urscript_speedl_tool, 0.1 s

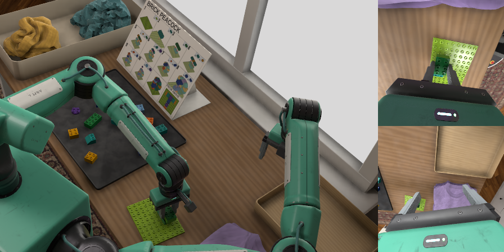R 352 947 766, 0 100 0, 81 0 -58, 110. L 51 1171 736, 1 100 0, -88 1 -48, 30. Camera 1225, 7 73 68, 100 -10 0

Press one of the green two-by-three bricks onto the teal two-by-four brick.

speedl(in_tool([0.000, 0.000, 0.000, 0.00, 0.00, 0.00]), a=5) # right
rq_move(0) # right
speedl(in_tool([0.006, 0.001, 0.020, 0.00, 0.00, 0.00]), a=5) # left
rq_move(255) # left
